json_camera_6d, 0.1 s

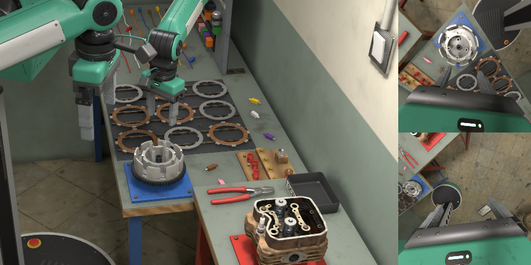R -176 -31 1162, -6 82 56, -20 54 -82, 110. L -99 -45 1764, -6 83 56, -79 -38 48, 64. Base. Camera 1138, 5 -83 -56
{"right": {"position": [-0.176, -0.031, 1.162], "rotation": [0.978, 0.158, -0.133, -0.199, 0.544, -0.815], "gripper": 0.110}, "left": {"position": [-0.099, -0.045, 1.764], "rotation": [-0.612, 0.414, -0.674, -0.789, -0.380, 0.482], "gripper": 0.064}, "base": [0.000, 0.000, 0.000]}

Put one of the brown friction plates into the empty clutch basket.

{"right": {"position": [-0.176, -0.031, 1.162], "rotation": [0.978, 0.157, -0.134, -0.199, 0.543, -0.816], "gripper": 0.110}, "left": {"position": [-0.114, -0.042, 1.793], "rotation": [-0.472, 0.472, -0.744, -0.880, -0.307, 0.364], "gripper": 0.064}, "base": [0.000, 0.000, 0.000]}
